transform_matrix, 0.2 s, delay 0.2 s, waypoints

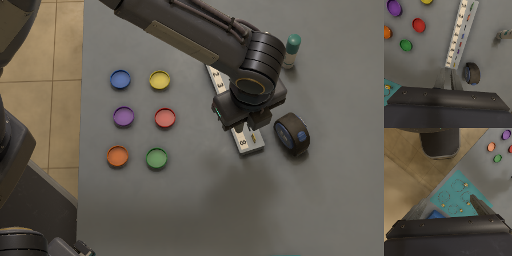R 442 60 1036, 0 0 -100, 0 100 0, 110. L 443 471 867, -1 0 -100, 39 92 -1, 14. Camera 634 100 1871, -24 28 -93, 77 64 0
right matrix: -1.000 -0.001 -0.002 0.442 -0.001 1.000 -0.001 0.060 0.002 -0.001 -1.000 1.036; gripper: 0.110
left matrix: -0.922 0.388 -0.006 0.443 0.388 0.922 -0.003 0.471 0.005 -0.005 -1.000 0.867; gripper: 0.014

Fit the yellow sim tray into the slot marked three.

right matrix: -1.000 -0.001 -0.001 0.441 -0.001 1.000 -0.001 0.060 0.001 -0.001 -1.000 1.036
left matrix: -0.857 0.515 0.000 0.460 0.515 0.857 -0.002 0.489 -0.001 -0.002 -1.000 0.819
